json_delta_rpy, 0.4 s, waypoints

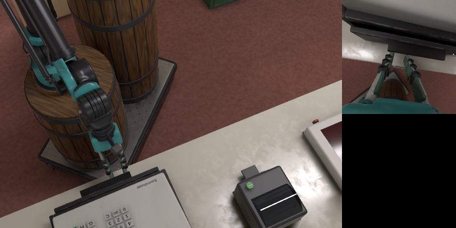R 544 398 69, 31 28 -91, 68 -73 1, 31. Camera 881 722 1226, -44 -18 -88, -37 93 -1

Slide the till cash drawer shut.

{"arm": {"position": {"x": 8.0, "y": 7.7, "z": 0.9}, "rotation": {"roll": 0.9, "pitch": -0.4, "yaw": 0.0}}}
